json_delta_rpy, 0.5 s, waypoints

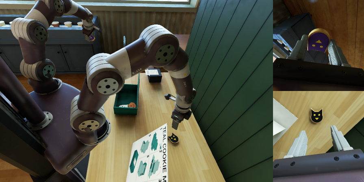R 402 -417 953, 6 -9 -99, 100 -2 6, 59. L 540 473 1124, 28 49 -83, -90 -18 -41, 52. Base. Camera -47 -473 1545, 57 44 -69, 64 -77 3

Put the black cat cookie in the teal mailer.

{"right": {"position": {"x": 3.5, "y": -7.4, "z": -94.0}, "rotation": {"roll": 2.1, "pitch": 3.8, "yaw": -7.1}}, "left": {"grip": 0.54}, "base": {"forward": 0.0, "left": -0.4, "turn_left": 0.1}}
